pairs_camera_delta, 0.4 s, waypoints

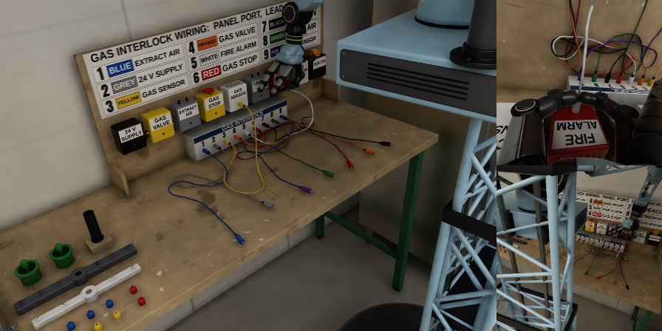R 154 -293 1601, -7 89 46, -71 28 -65, 0, tips 0 -13 158, 30 126 156, 0 9 160, -30 126 156. Base. Camera 757, -9 -85 -53

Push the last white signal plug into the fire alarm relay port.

position x=+1 y=+0 z=-1 rotation rx=-0.2 ry=+0.4 rz=-0.1 grip=+11 thumb thumb_x=+0 thumb_y=-6 thumb_z=-1 index index_x=+0 index_y=-1 index_z=+0 middle middle_x=+0 middle_y=+9 middle_z=+0 ring ring_x=+0 ring_y=-1 ring_z=+1 | base forward=+0 left=+0 turn_left=+0.0
